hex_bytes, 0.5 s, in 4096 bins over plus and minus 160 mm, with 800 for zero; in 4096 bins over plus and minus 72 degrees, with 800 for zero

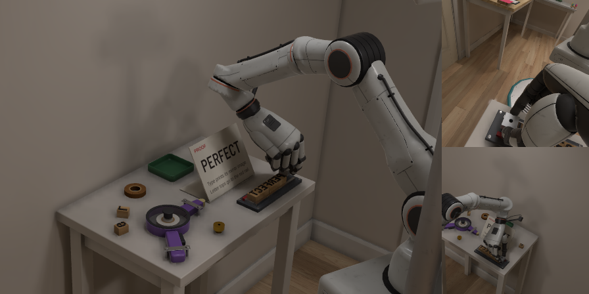R 231 940 1715, 20 94 26, 80 0 -60, 11, tips 22 43 176, 22 87 177, 10 64 89, -14 61 79, -31 59 72. Camera 993, 3 46 89, 100 -6 0

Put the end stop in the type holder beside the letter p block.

7E1800857800800800FFF80B811802800800800800800800800800800800800800
